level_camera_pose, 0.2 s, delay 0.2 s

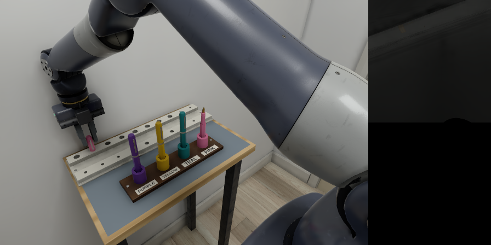R -281 394 498, 0 100 1, 79 0 62, 19. Base. Camera 434, -2 57 82, 100 3 0
R430599375500600501579500562019 B500500500

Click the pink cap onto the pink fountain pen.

R430596374500600501579500562000
